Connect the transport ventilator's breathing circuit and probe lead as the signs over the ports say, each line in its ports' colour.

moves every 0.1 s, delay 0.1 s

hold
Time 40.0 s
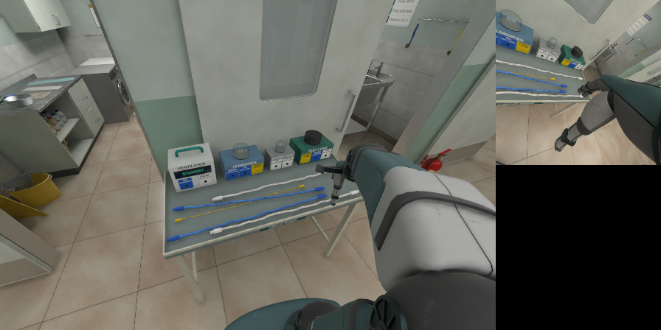C539 R569612358499600500540500592096t515488623i523605624m506606625e529534252 E489540

hold
Ri501500500
Ri502500500m501500500
Rm502500500
Rm502500500
hold
Ri501500500
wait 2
R500497500
R500490500e500491500
R500482500e500482500
R500476500e500477500
R500474500e500478499
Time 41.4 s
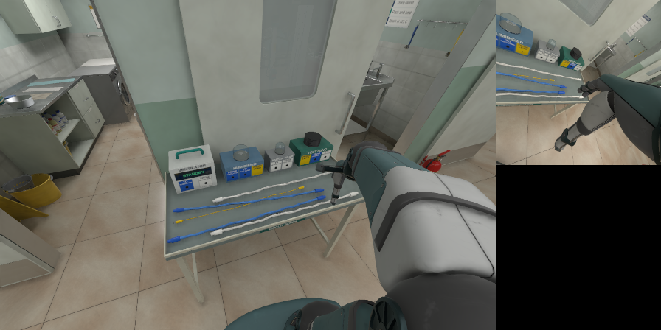C539 R569612358499600500540500592096t515488623i524605624m506606625e529535252 E489540

R500475500e500478499
R500480500e500478501
R500488500e501480502
hold
hold
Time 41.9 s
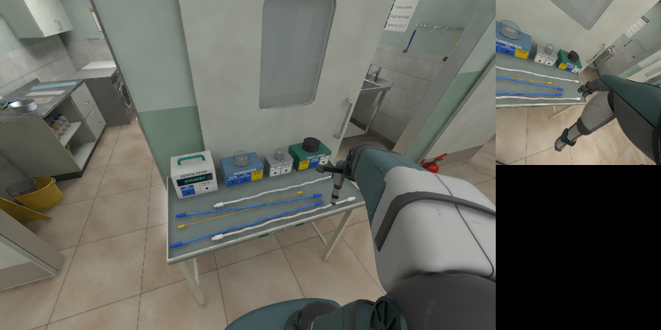C539 R569612358499600500540500592096t515488623i524605624m506606625e529535252 E489540

hold
hold
hold
R506502504500502500500t500510501i500486501m500489500
R513505509500503501500t500511501i500485501m500488500
R521509514501505501500t500514501i500487500m500488500
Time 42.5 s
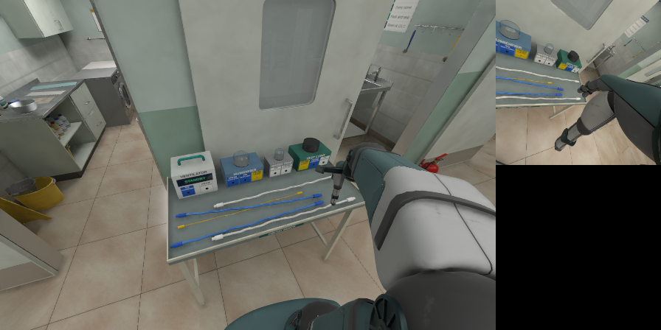C539 R570613358499600500540500591096t515490624i524602625m506604625e529534253 E489540

R527513517501507501500t500512500i500489500m500488500
R534518519502509502500t500512500i500488500m500488500
R540522520502510502500t500512500i500488500m500488500
R545526519502511502500t500511500i500488500m500488500
R547529517502511501500t500510500i500495500m500488500
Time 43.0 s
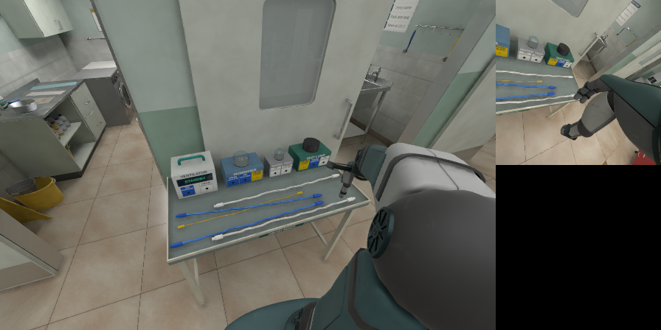C539 R582619366497600502551500586060t515508624i524581626m506585625e536532269 E489540

R547531514502511501500t500509500i500495500m500495500
R546533511502511501500t500503500m500495500
R546534507503511501500t500503500
R545535504503510501500t500502499i500498499m500497499
R544537501502510501500t501510498i499495499m500495498
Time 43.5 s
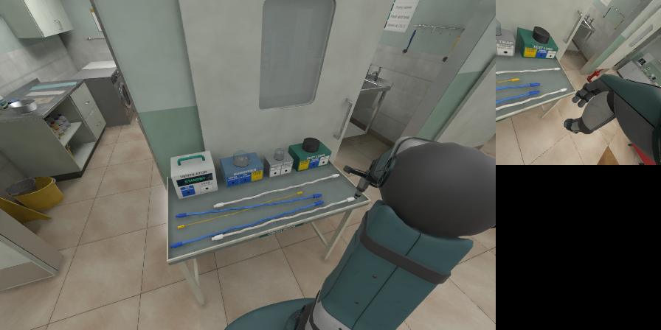C539 R607636375494600506568500574036t515521625i524572625m506572625e550536288 E489540

R544538499502510501500t500501500i500501500m501500500
R543539497502510500500i500501501m500501501
R541540494503510500500
R539541491503510500500
R538541489502510501500
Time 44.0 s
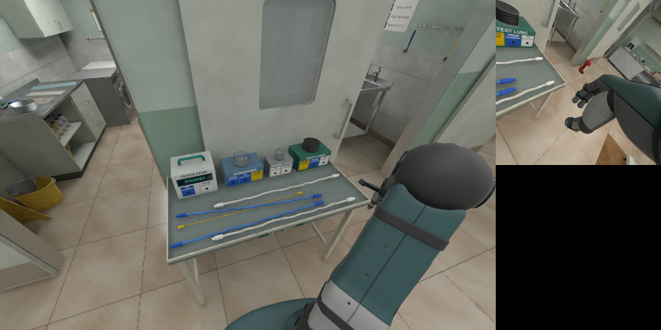C539 R628656375493599511580499561033t515523624i524571626m506571625e567546301 E489540

R536542486502509501500
R535544484502509501500
R533544482502509500500
R531544481502509500500
R527543479502509500500
